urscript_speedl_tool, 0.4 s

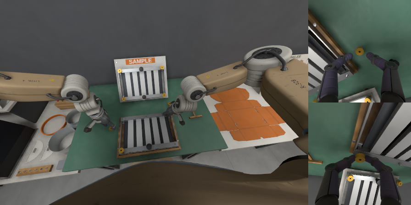R 90 551 323, -16 92 36, -92 -1 -39, 19, tips 0 -17 145, 0 19 146. L -258 557 234, 0 100 0, -92 0 38, 34, tips 0 25 146, 0 -25 147. Base. Camera 606, 0 81 59, 100 0 0

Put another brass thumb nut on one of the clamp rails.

speedl(in_tool([-0.003, -0.001, -0.007, 0.00, 0.00, 0.00]), a=5) # right
rq_move(194) # right
set_thumb([0.000, -0.048, 0.014]) # right
set_index([0.000, 0.065, 0.022]) # right
speedl(in_tool([-0.005, 0.000, 0.047, 0.00, 0.00, 0.00]), a=5) # left
rq_move(186) # left
set_thumb([0.000, 0.000, 0.000]) # left
set_index([0.000, 0.000, 0.000]) # left
set_base([0.000, 0.000, 0.000])
